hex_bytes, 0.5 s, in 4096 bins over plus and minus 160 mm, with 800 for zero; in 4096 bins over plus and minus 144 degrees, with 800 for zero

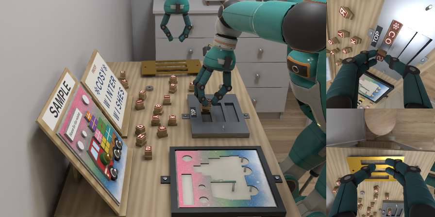R 44 454 1352, -1 100 0, 100 1 10, 21, tips 0 -20 146, 12 18 147, -12 19 147. L 122 489 924, -22 96 -14, 90 26 35, 15, tips 0 17 145, 12 -16 147, -12 -16 147. Base. Camera 1408, 0 49 87, 100 1 0

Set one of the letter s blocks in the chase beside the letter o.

800800800800800800D4480080080080080080080080080080182E891801800806E7A8008008008008027F2800800800800800800
